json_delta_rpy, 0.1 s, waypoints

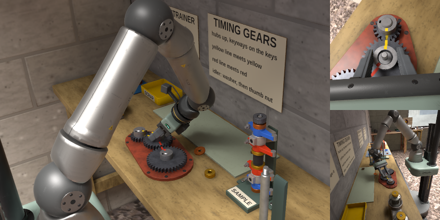R 401 283 46, -37 61 -70, 86 52 0, 41. Camera -61 -683 701, 40 78 -47, 87 -49 -8

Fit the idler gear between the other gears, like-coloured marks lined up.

{"arm": {"position": {"x": 0.0, "y": 0.0, "z": -7.0}, "rotation": {"roll": 0.1, "pitch": 0.1, "yaw": 0.0}, "grip": 0.28}}
